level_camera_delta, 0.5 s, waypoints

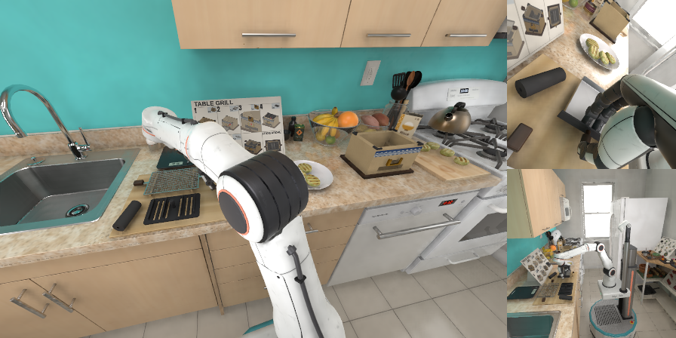R -126 458 538, 2 100 0, 99 -2 15, 26, tips 21 42 176, 34 88 178, 8 90 178, -14 57 83, -30 58 75. Base. Camera 505, 0 58 81, 100 0 0

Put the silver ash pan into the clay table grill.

R560429507500486499485t504534488i497481493m499484493r499503496l500501497 B500500500
